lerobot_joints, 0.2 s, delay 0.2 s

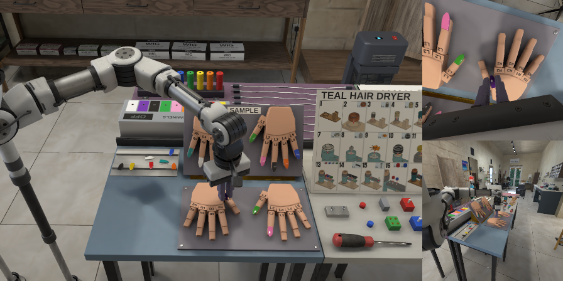R joints -44 96 95 87 -96 -85 17, 813 11 923, 0 0 -100, -85 -52 -1, 13. Torso joints 654. Base. Camera 823 -661 1665, -6 77 -64, 100 9 2
{"j1.pos": -44.2, "j2.pos": 96.4, "j3.pos": 95.2, "j4.pos": 86.7, "j5.pos": -96.4, "j6.pos": -85.2, "j7.pos": 16.5, "grip.pos": 11, "t1.pos": 654.3, "forward.pos": 0.0, "left.pos": 0.0, "turn_left.pos": 0.0}

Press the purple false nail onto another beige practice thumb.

{"j1.pos": -37.6, "j2.pos": 94.0, "j3.pos": 95.8, "j4.pos": 77.4, "j5.pos": -94.8, "j6.pos": -84.9, "j7.pos": 15.5, "grip.pos": 0, "t1.pos": 654.2, "forward.pos": 0.1, "left.pos": 0.1, "turn_left.pos": 0.0}
